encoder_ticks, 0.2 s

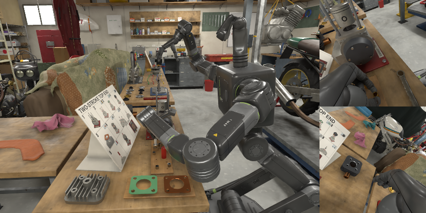R joints 109 73 -42 112 -88 114 -144, 366 -373 378, 0 0 -100, 100 0 0, 96, tips 15 -12 123, 21 106 124, 4 106 125, -13 107 122, -28 104 102. L joints 69 42 -68 106 102 -71 -23, 382 71 30, -34 -3 -94, -11 99 0, 0, tips 15 -36 124, 16 -59 125, 6 -44 69, -10 -40 61, -21 -40 55. Torso joints 204. Base. Camera 370 893 499, 4 -94 -33, -100 -4 -2
3288,2882,1573,3324,1048,3351,412,96,15,-12,123,21,106,124,4,106,125,-13,107,122,-28,104,102,2830,2529,1271,3251,3212,1246,1790,0,15,-36,124,16,-59,125,6,-44,69,-10,-40,61,-21,-40,55,204,0,0,2048

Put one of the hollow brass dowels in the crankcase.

3288,2882,1573,3324,1048,3351,412,96,15,-12,123,21,106,124,4,106,125,-13,107,122,-28,104,102,2830,2529,1271,3251,3212,1246,1790,0,16,-43,122,17,-52,123,6,-44,67,-10,-40,58,-21,-40,54,204,0,0,2048
